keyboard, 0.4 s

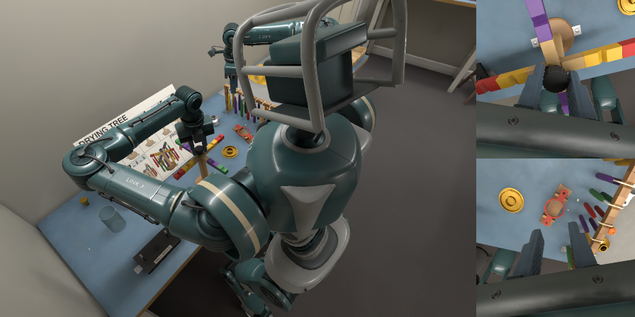R -33 602 883, -1 100 0, 16 0 99, 32. L -150 642 586, 0 100 0, 92 0 38, 28. Base. Camera 851, -2 76 65, 100 3 0

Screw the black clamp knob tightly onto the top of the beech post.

L> e39 x28
